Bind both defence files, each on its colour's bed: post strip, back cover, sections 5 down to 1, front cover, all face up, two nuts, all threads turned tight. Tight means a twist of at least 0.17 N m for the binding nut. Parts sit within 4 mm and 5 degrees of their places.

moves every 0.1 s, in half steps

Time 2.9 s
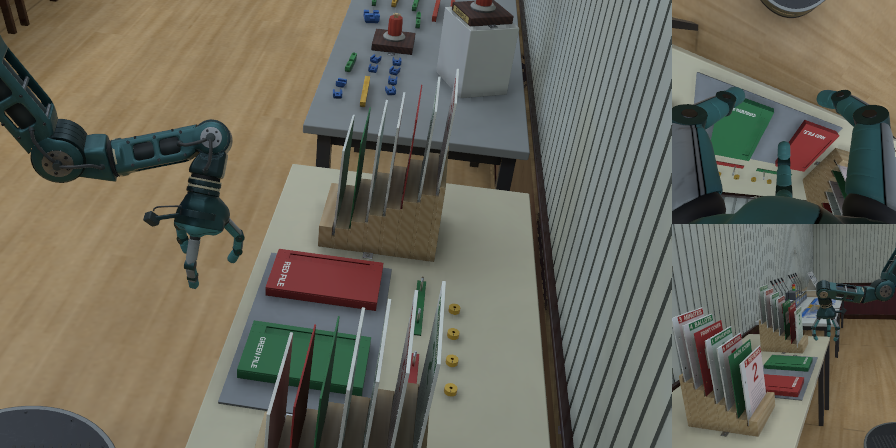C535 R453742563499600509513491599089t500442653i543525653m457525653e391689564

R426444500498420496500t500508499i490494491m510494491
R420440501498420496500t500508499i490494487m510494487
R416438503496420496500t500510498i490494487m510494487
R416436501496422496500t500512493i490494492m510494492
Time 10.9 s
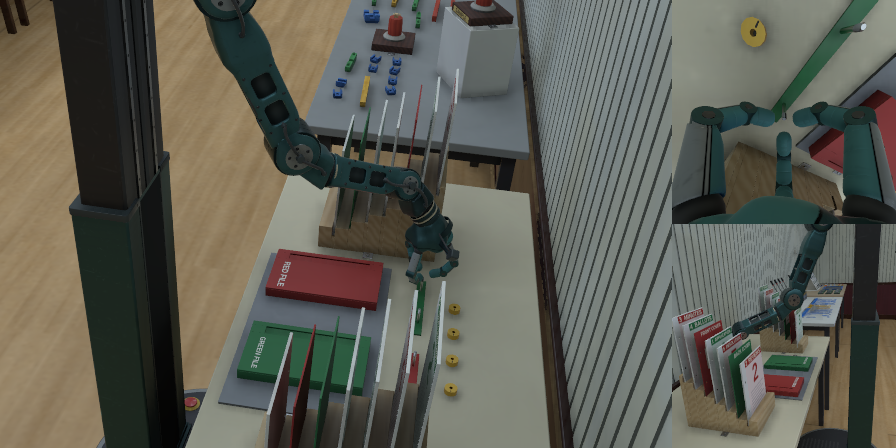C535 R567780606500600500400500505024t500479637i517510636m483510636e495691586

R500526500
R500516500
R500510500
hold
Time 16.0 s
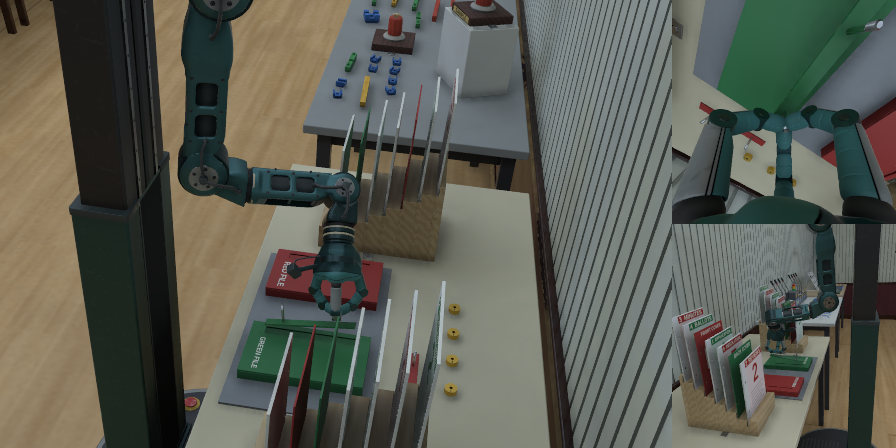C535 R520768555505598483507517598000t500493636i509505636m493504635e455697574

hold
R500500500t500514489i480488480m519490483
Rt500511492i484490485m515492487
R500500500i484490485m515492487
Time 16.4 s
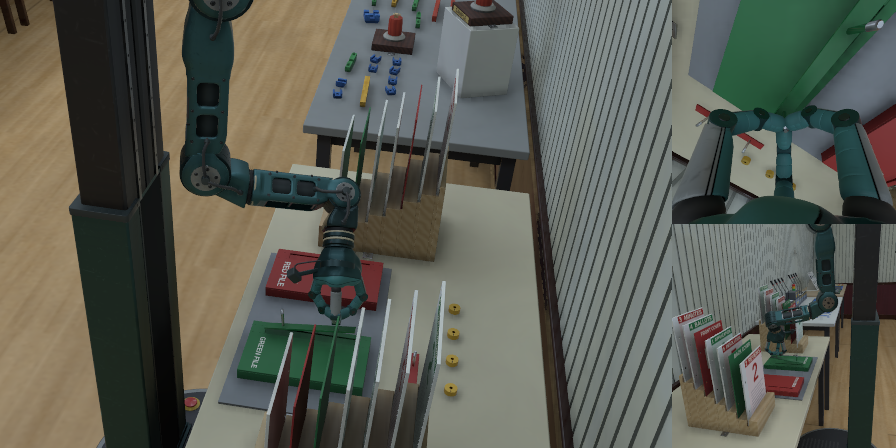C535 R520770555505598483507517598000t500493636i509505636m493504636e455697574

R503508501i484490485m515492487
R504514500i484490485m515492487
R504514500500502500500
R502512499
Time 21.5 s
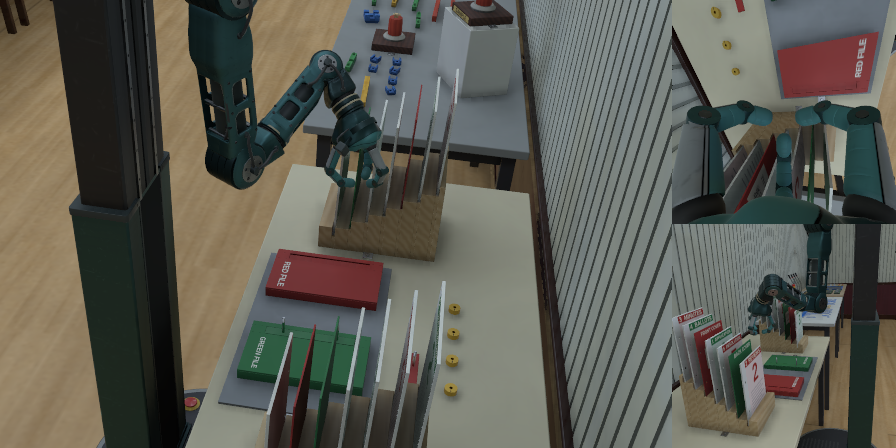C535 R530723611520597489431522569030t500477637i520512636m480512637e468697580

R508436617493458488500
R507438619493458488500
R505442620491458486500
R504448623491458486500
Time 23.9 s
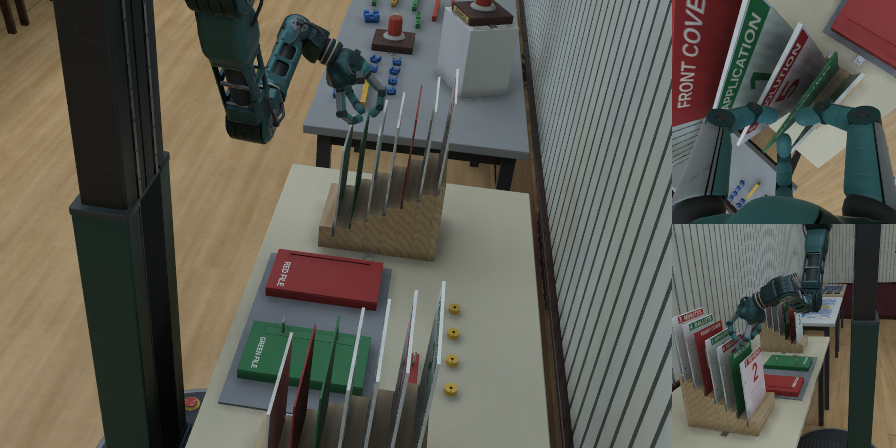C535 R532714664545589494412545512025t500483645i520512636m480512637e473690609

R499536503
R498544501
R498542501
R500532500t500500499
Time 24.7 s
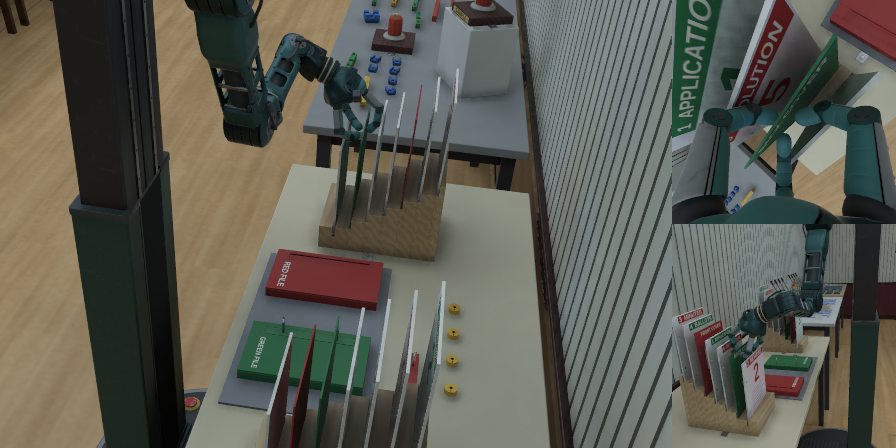C535 R531725664545589494412546512025t500483642i520512636m480512637e473691607

Rt500498498
Rt500501497
Rt500511500
Rt500511504
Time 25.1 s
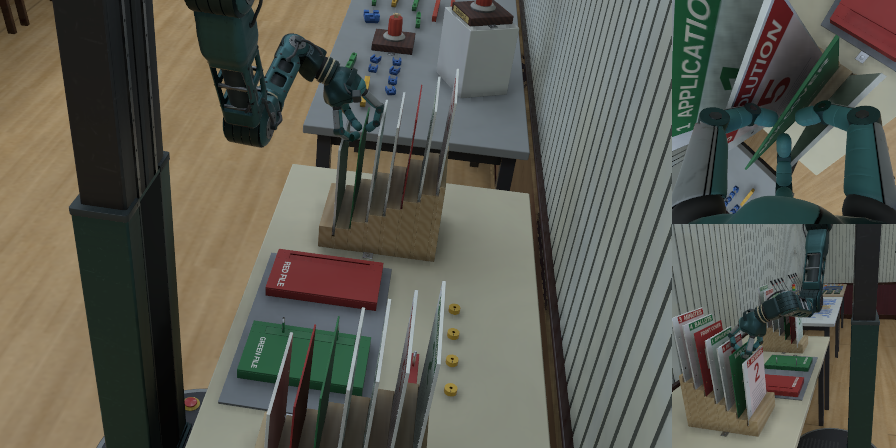C535 R531725664545589494412546512024t500485639i520512636m480512637e473691607

hold
hold
R500500500t500504501
Rt500506500
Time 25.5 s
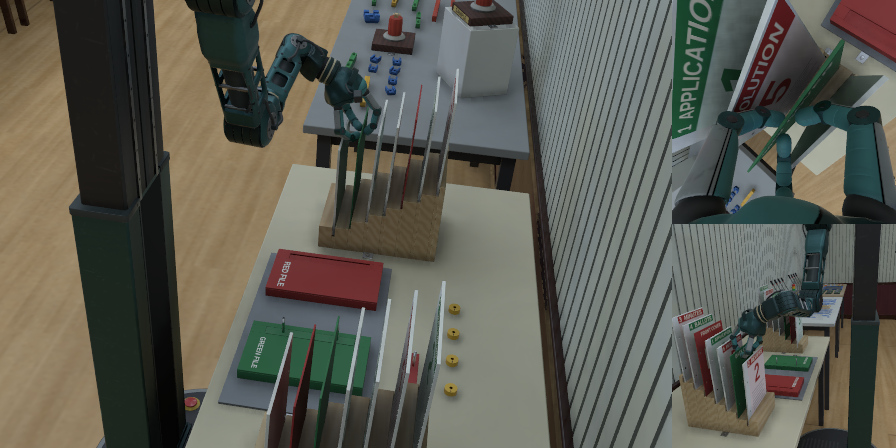C535 R532725664545589494412545512019t500493644i520512636m480512637e473691607

Rt500507500
Rt500507500
Rt500507499
Rm500501500
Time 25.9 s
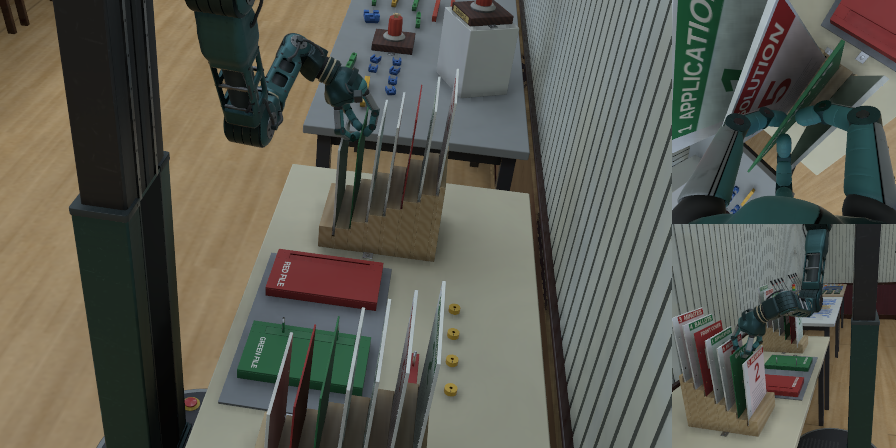C535 R532725664545589494412545512017t500496647i520512637m480512637e473691607

hold
hold
R504478499
R507454497
R510432498499500498500
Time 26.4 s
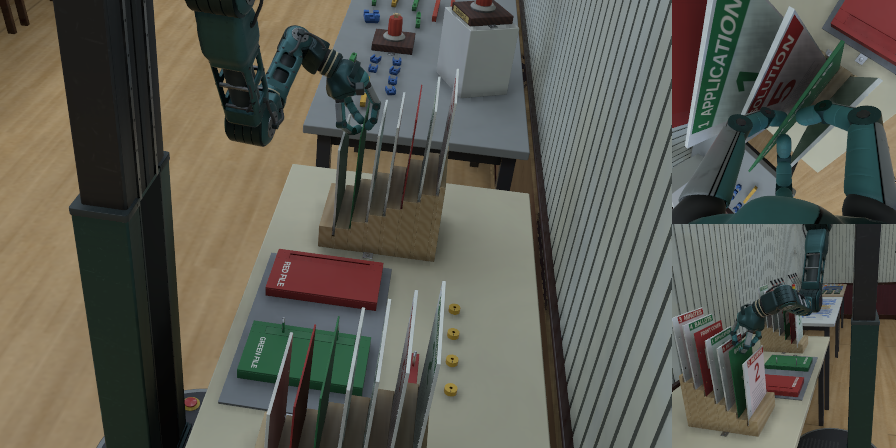C535 R533719664545589494412545512018t500496648i521512637m479512637e473691607

R511420494
R506410476
R499412451
R491436416
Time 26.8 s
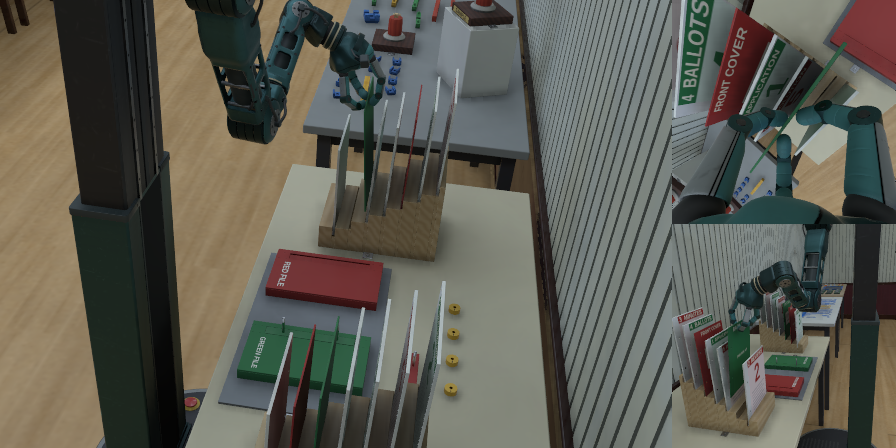C535 R533701657546589494412546512018t500496648i521512637m479512637e474690609

R488464385
R483486372
R482496368
R480502369
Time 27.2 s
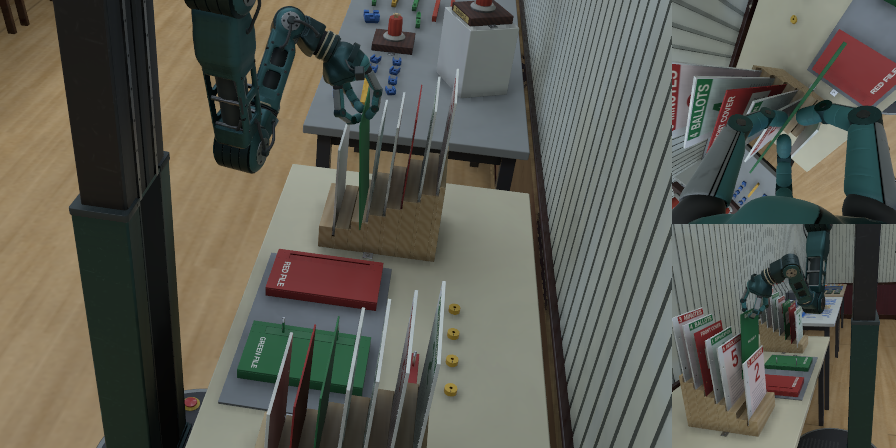C535 R530698630545589494412546512018t500496648i521512637m479512637e470696591

R483504372500502500500
R508514379504520505500
R536524388511542513500
R562530406520556518500
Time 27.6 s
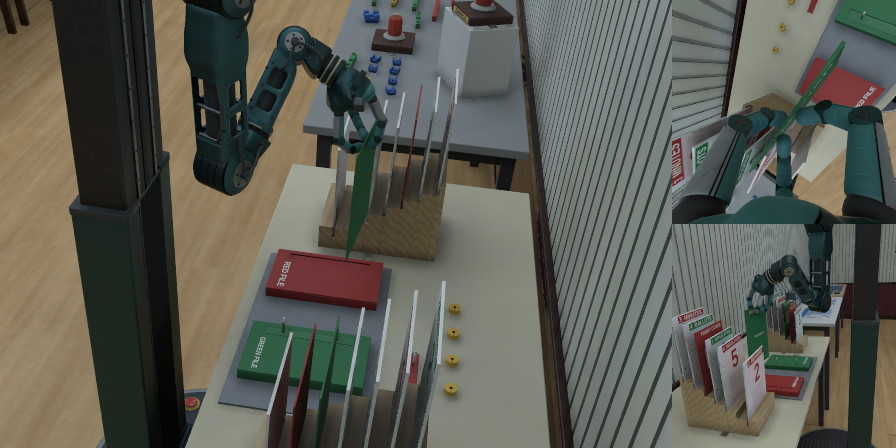C535 R533702605539592492413539531018t500496648i521512637m479512637e464698575

R576532420527564520500
R582532430531568520500
R582532434536568521500
R578534436538566520500
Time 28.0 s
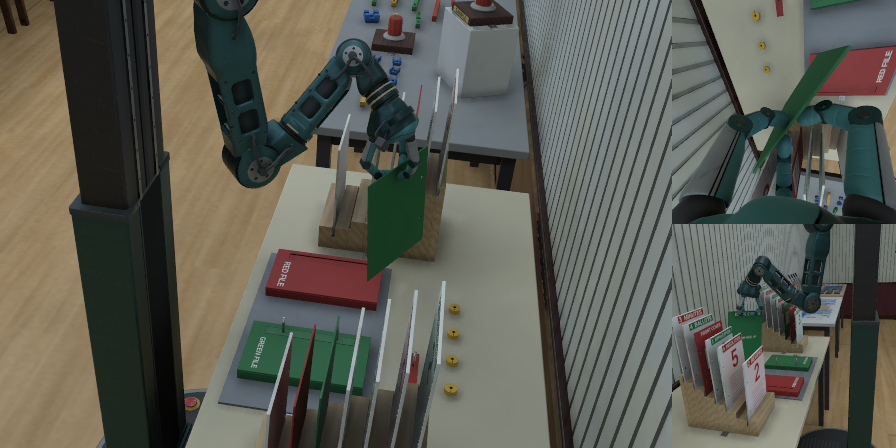C535 R548709591522598501435514574018t500496647i521512637m479512637e475697581

R575536437539566517500
R565540441542568514500
R556544444543568511500
R541548450541566508500
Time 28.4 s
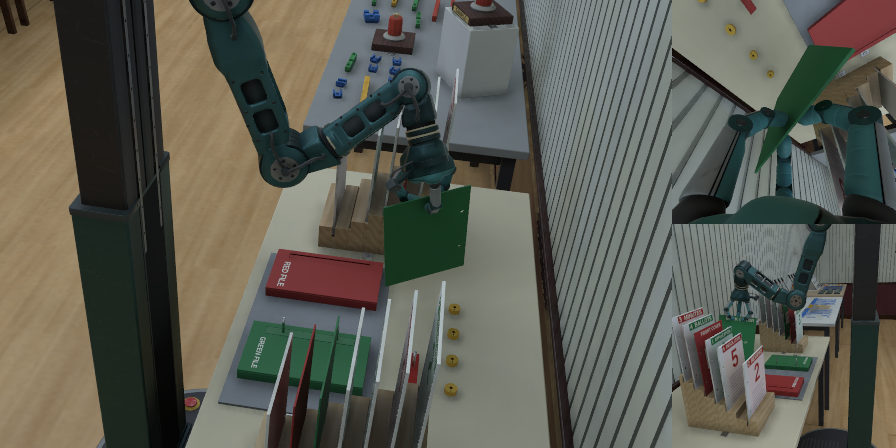C535 R561718580517596522478482596018t500496647i521512637m478512637e490694579

R528550455539566502500
R514548463538570498500
R504540471536572493500
R494532479530572489500
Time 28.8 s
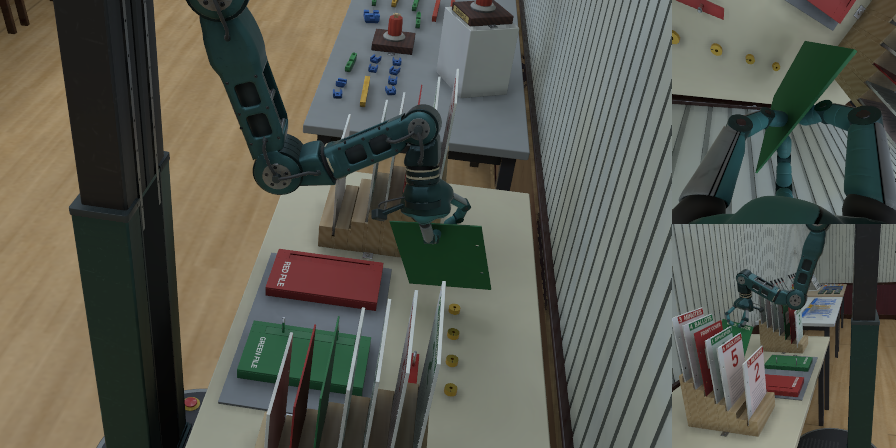C535 R564728573534587535524456586019t500496647i521512637m478513637e489694573

R488524485525572488500
R482518487521574488500
R482514487517570487500
R488508492510546492500
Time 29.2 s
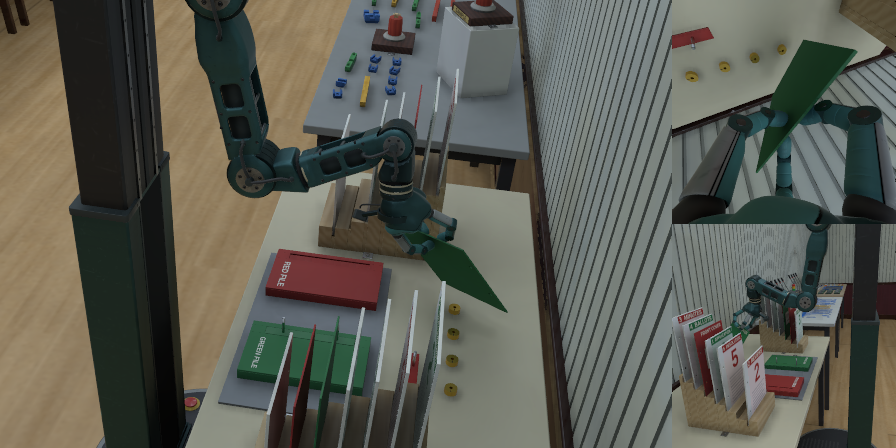C535 R562731570557579524557442558019t500496647i521512637m478513637e478697573

hold
hold
hold
hold
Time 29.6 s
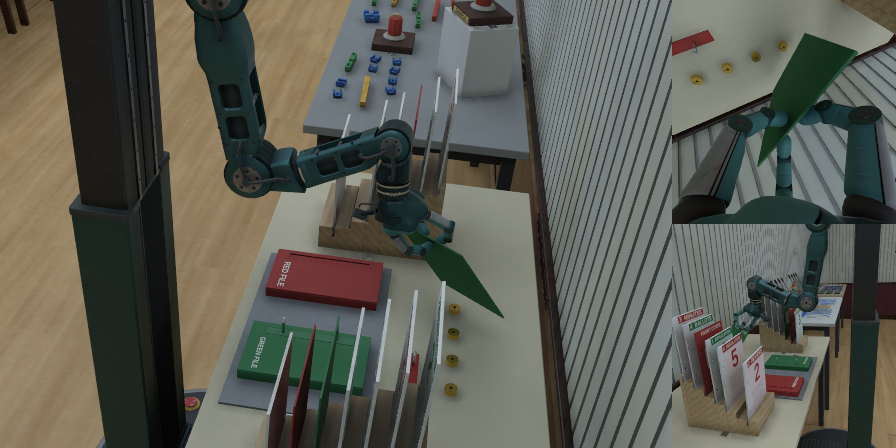C535 R562731569557579522558441556019t500496647i521512637m478513638e477697574

R489502500504530494500
R478506500509560490500
R474508499509574490500
R476506498508574488500
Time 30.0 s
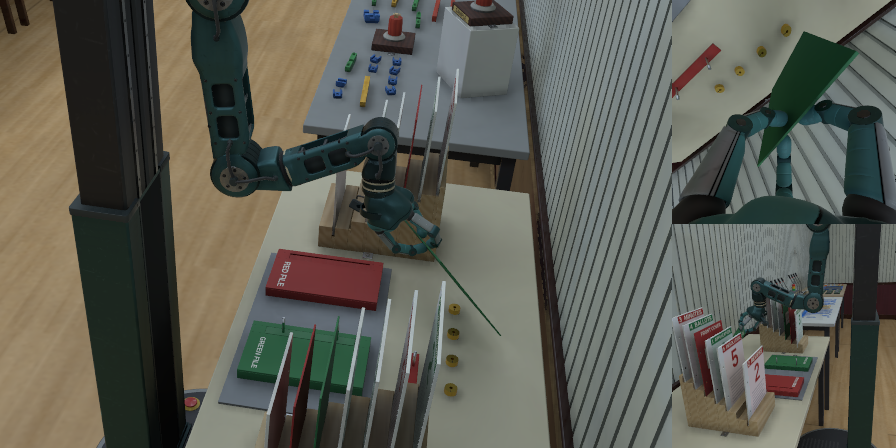C535 R558732569567574500572435526019t500496648i521512637m478513638e470698575

R478506498506574489500
R479506495506572489500
R481504494506572489500
R483502494506574489500
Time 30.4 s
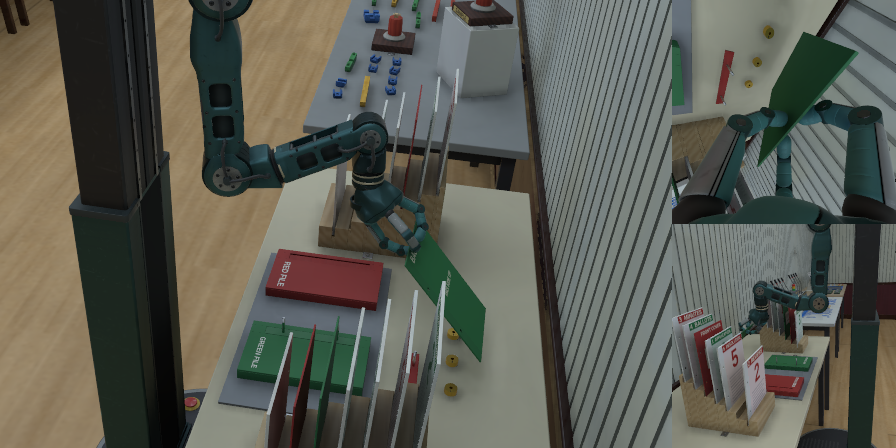C535 R554733567564570468569429485019t500496648i521512637m478513638e465698575

R483500494505574490500
R483500494503574490500
R483500494503576490500
R484500491502578489500
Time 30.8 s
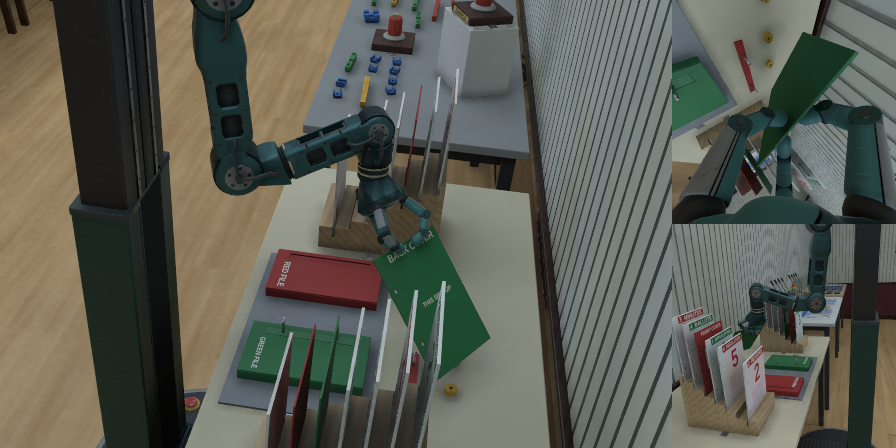C535 R550733565543567439546426451019t500496648i521512637m478513638e469698576

R486500490500578489500
R487500488499578492500
R488500485500578494500
R487500482500580494500
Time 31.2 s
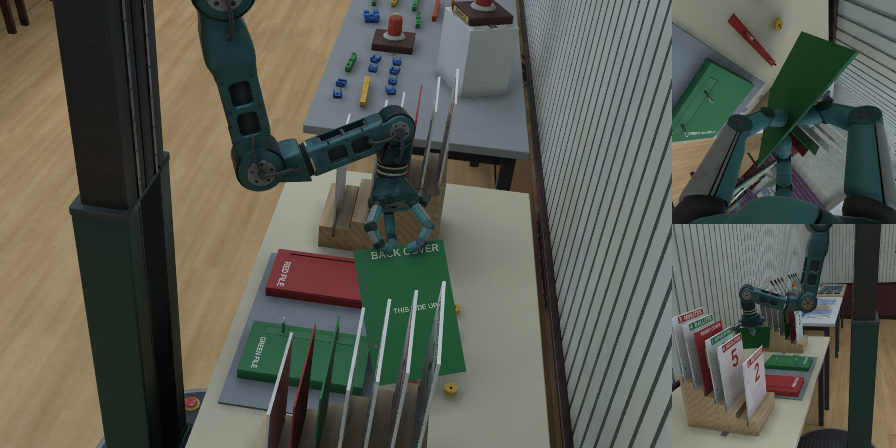C535 R546733562507565424508424436019t500496648i521512637m478513638e479696579

R485502478500580494500
R484502476499580496500
R485502472499580496500
R483502468499580498500
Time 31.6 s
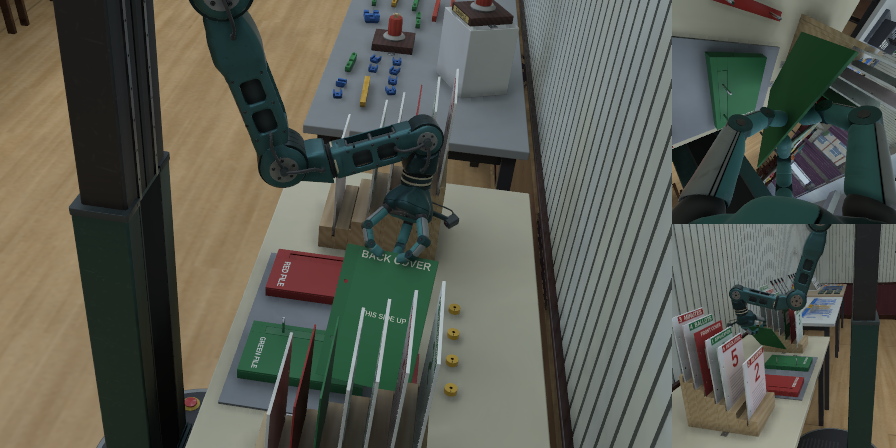C535 R541734556466564432469423443019t500496648i521512637m478513638e490694579

R479504463500580500500
R475504458498580501500
R470502454498580501500
R466502449499580503500
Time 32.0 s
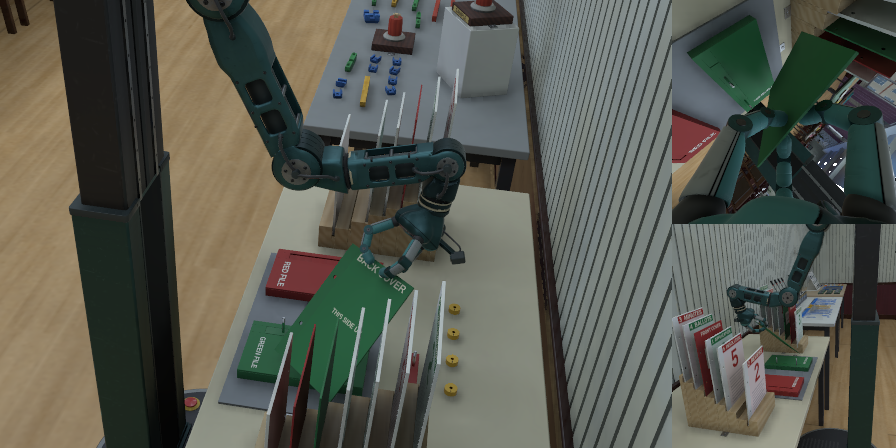C535 R535735548433564462444423470019t500496648i521512637m478513638e498691573

R458504445499578503500
R453508443499576503500
R453520449500570500500
R456532459502558499500
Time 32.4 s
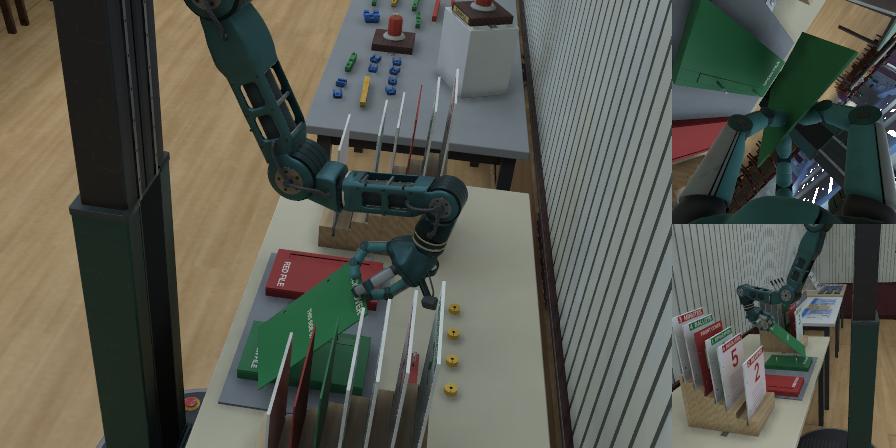C535 R525738538422563503437422503019t500496648i521512637m478513638e498690563

R472542477502534499500
R489544494
R501528502498500501500
R503510501
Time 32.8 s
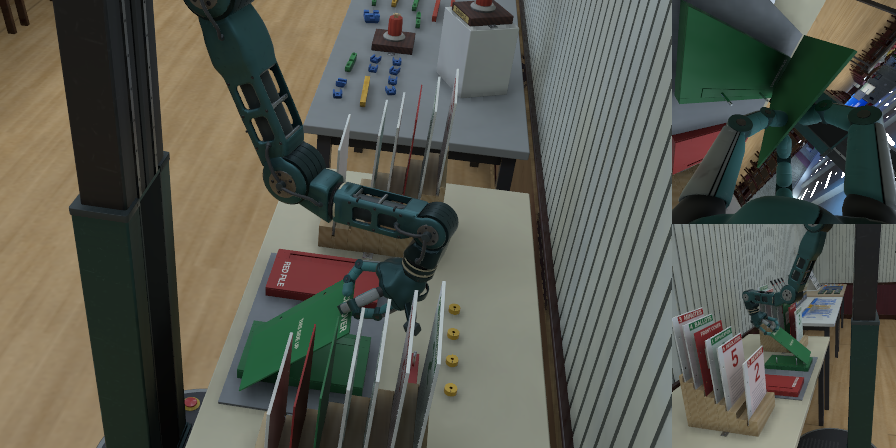C535 R523745537423563511438422509019t500496648i521512637m478513637e496690560

hold
hold
R500504500503504503500
R500508500506506504500
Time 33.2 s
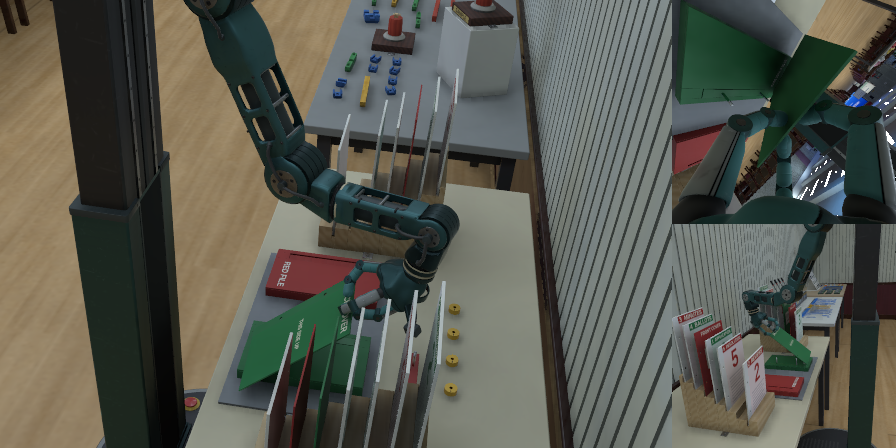C535 R523746537422562513439421509019t500496648i521512637m478513637e497690559

R500510500507508506500
R501510502506508504500
R504512500501506497500
R504516500498504490500
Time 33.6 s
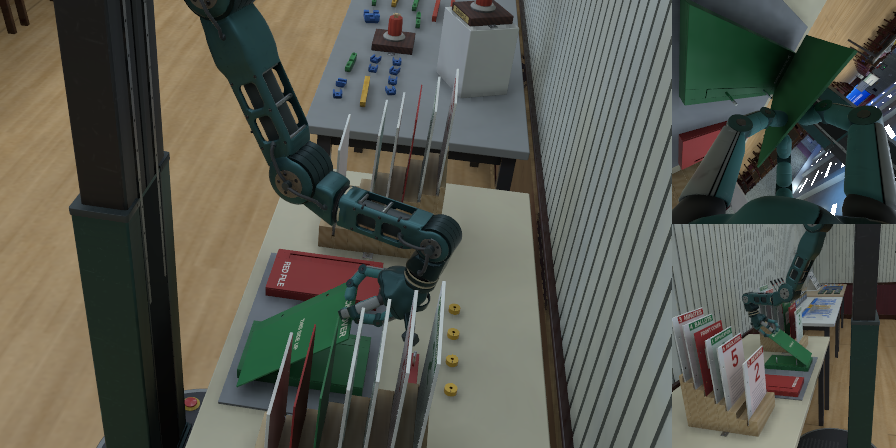C535 R523748537423561518440421509019t500496647i521512637m478513637e499688557

R504518500495502481500
R506518500495500476500
R510520498494500479500
R512524498496502484500
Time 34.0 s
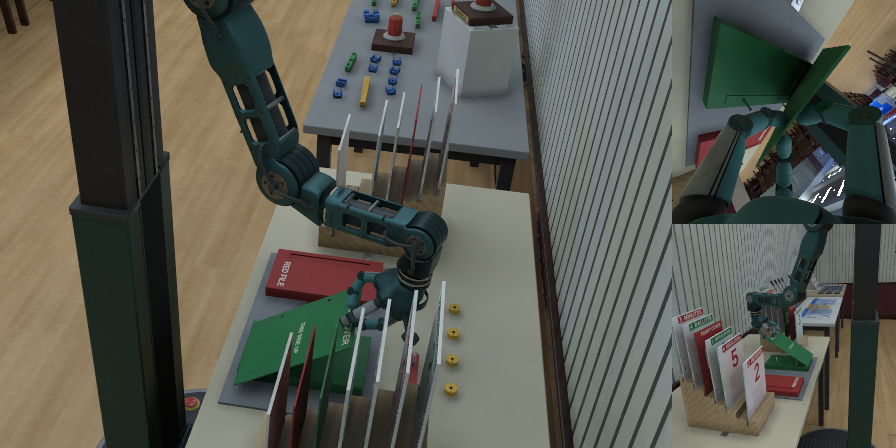C535 R525753537433572516429431513019t500497647i521512637m478513637e494691560

R512528498496502491500
R512526498
R512524498497500497500
R510522498
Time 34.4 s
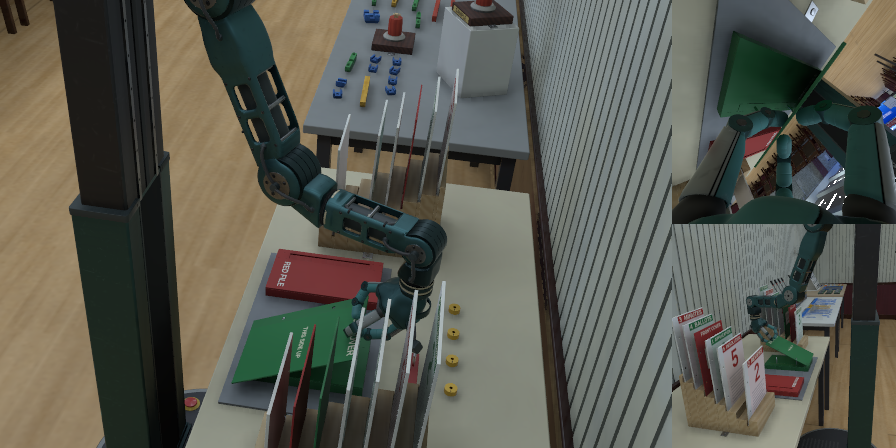C535 R528758536436575515426434514019t500497648i521512637m478512637e494691559

R508526499499500496500
R506530500499500496500
R506534500499500496500
R506534500497500497500
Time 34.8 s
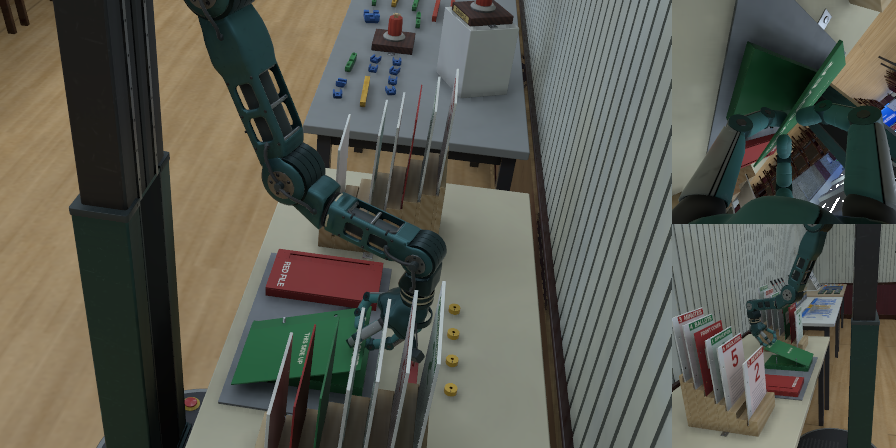C535 R530765536437576515425436515018t500496648i521512636m478512637e496690559

R506536500497500497500
R506536500498500494500
R506530500
R504526499499500496500
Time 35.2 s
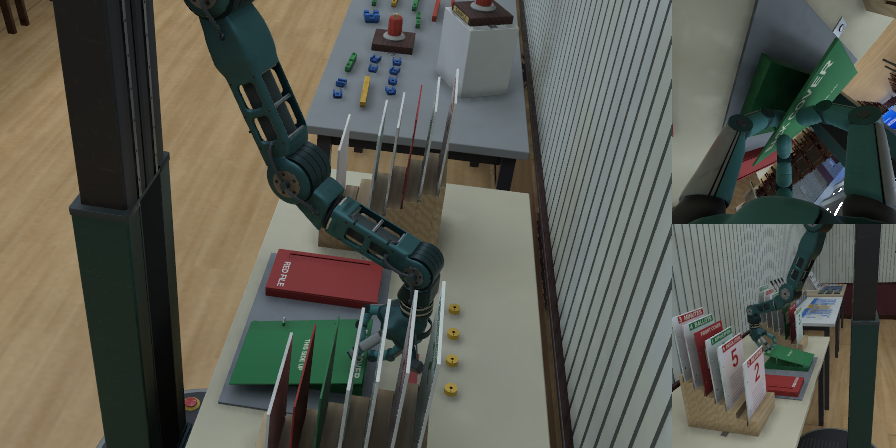C535 R531772536439578514424437515018t500496648i521512636m479512637e498689558

R504524499497500497500
R504526500497500497500
R503526501497500497500
R500522500499500496500
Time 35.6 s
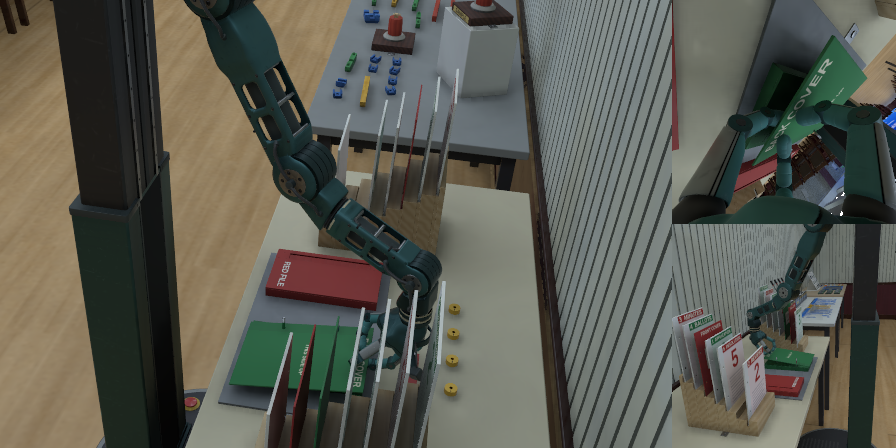C535 R531777536440579512422439516018t500496648i520512636m479512636e501687557

R500514500
hold
R500500500
hold
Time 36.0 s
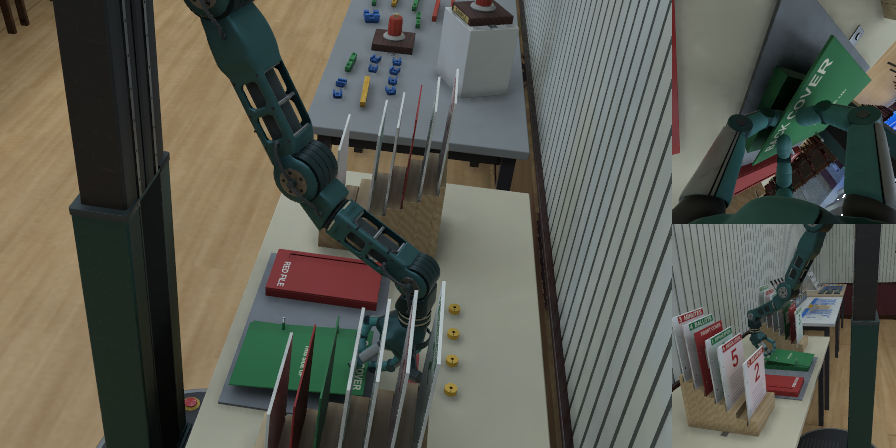C535 R532778536441580512422440516018t500496648i520512636m479512636e501687557

Rt500504497
Rt500501499
Rt500499500m499500500
Rt500499500i501501500m499501500
Rt500498500i502501500m498501500
Rt500497500i503502500m497502500
Rt500492496i506503500m495503500
Rt500483491i508504503m493504504
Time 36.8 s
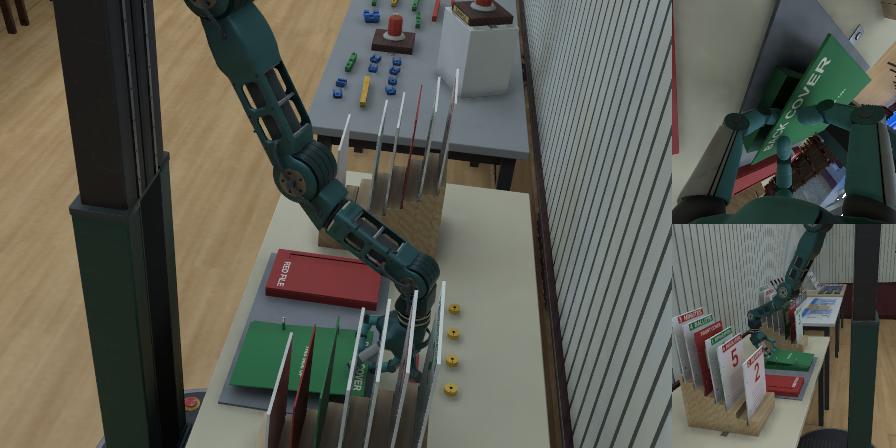C535 R531778536441580512422440516026t500491648i523513636m476514636e501687557

Rt500483488i505503501m495503502
Rt500482486i502501500m498501499
Rt500489488i498499498m502499497
Rt500496495i497498499m503498498
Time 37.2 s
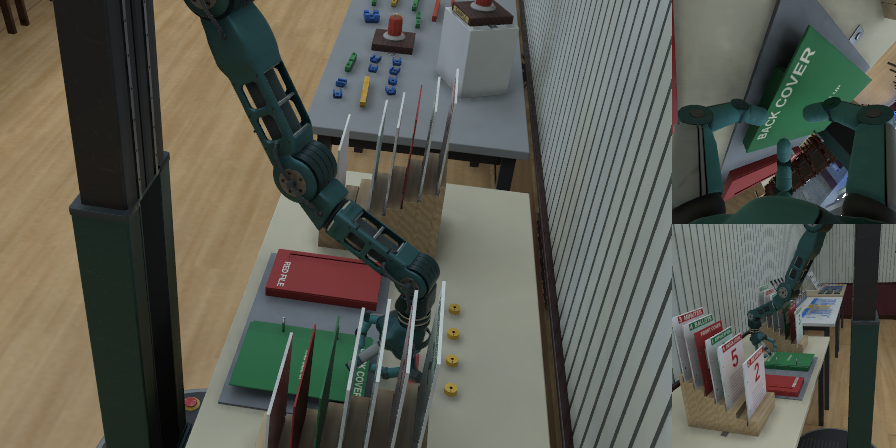C535 R531778536441580512422440516046t500470632i527516637m472516637e501687557

Rt500505503i496498500m504498500
Rt500507506i496498500m504498500
Ri496498500m504498500
Rt500503502i496498500m504498500
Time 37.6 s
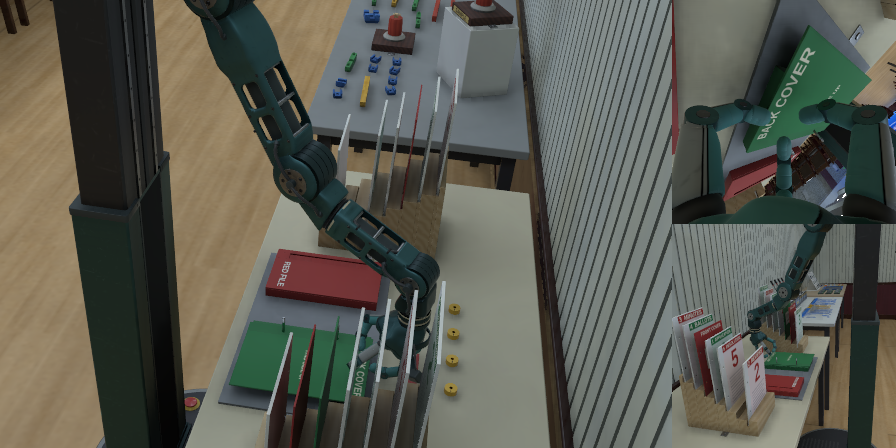C535 R531778536441580512422440516036t500475636i523513637m476514636e501687557

R504500499499500498500m504498500
R518500497500500494500
R529494498498500490500
R535480495498500488500
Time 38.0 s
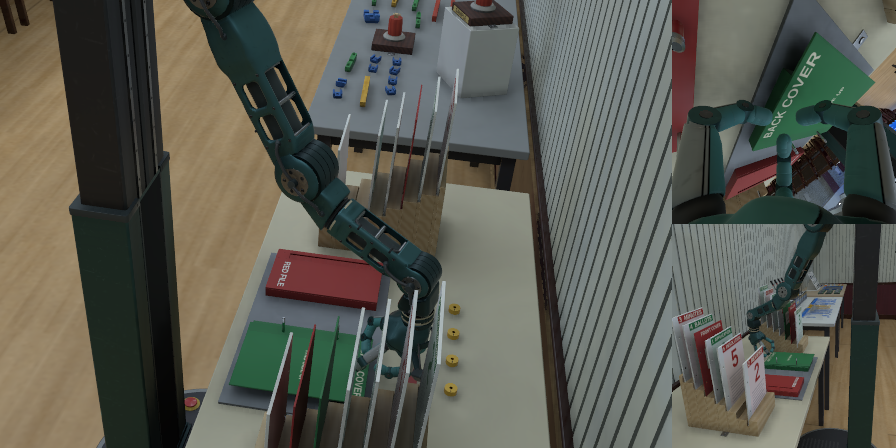C535 R535778535444582512419443517030t500476637i521512637m480512636e502687556

R532462494497500486500
R528440489498498484500
R522420485497496482500
R518402480494494479500
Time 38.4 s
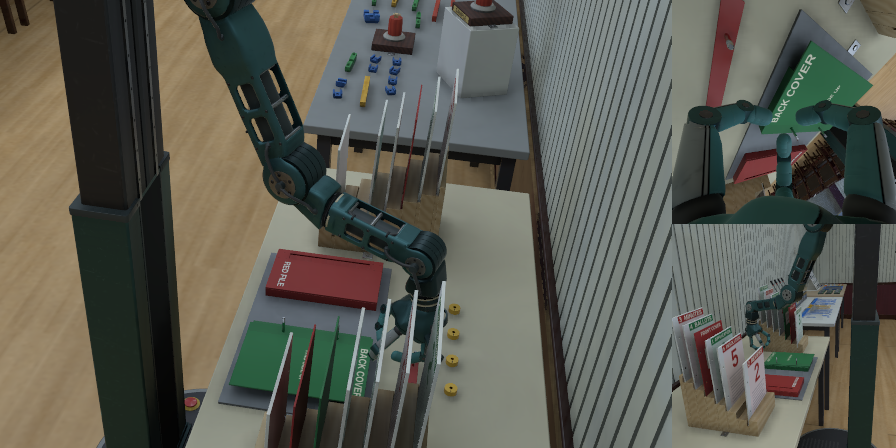C535 R541766533454589509413454517030t500476637i520512637m480512636e495690559

R516390475493492477500
R512382470493492475500
R507380467492492473500
R500380466489492472500
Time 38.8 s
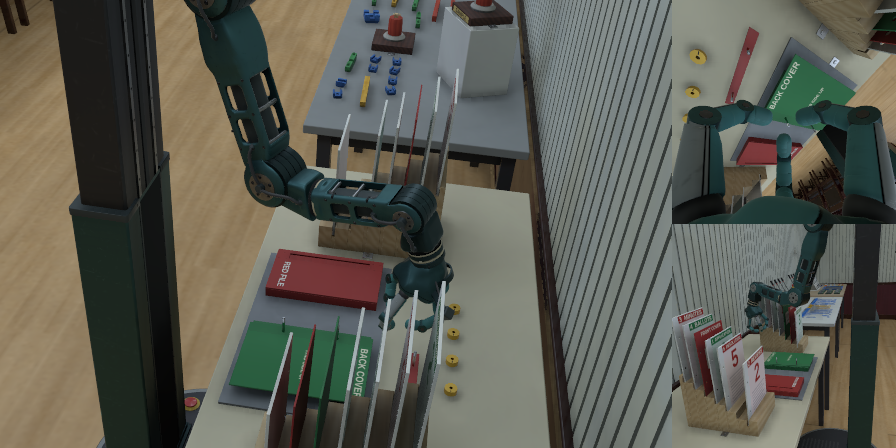C535 R545743527472596502405472514030t500476637i520512637m480512636e488693561

R496380461489492472500
R493382453491494471500
R491386448491494471500
R486390441493496471500
